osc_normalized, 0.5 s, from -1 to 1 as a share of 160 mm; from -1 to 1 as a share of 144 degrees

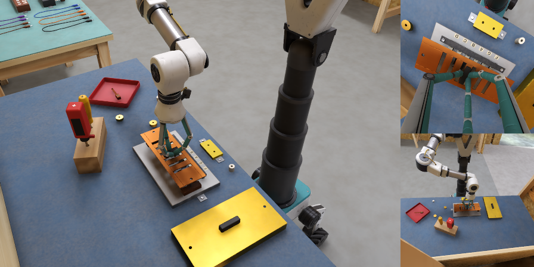R 506 -44 75, 1 -3 -100, 16 99 -3, 8, tips 0 -18 199, 8 4 198, -2 4 199. Base. Camera 884 592 808, -45 -59 -67, -79 61 0

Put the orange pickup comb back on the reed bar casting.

[0.005, 0.001, -0.060, 0.000, 0.000, 0.000, 1.00, 0.000, 0.000, 0.000, 0.007, -0.002, 0.006, -0.006, 0.003, 0.005, 0.000, 0.000, 0.000]
